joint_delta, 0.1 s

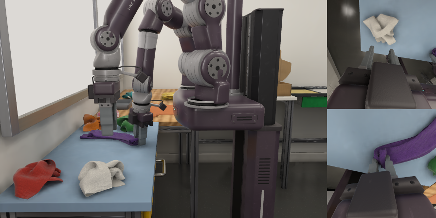R joints -44 15 48 107 -37 15 43, 281 -24 816, 9 -13 -99, 59 -79 16, 23. L joints 23 5 22 121 0 32 -23, 327 301 952, 0 0 -100, 0 -100 0, 42. Torso joints 678. Base. Camera 183 993 1136, 0 -98 -19, -100 0 -1

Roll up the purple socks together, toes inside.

R510501498501498498492497 B500500500
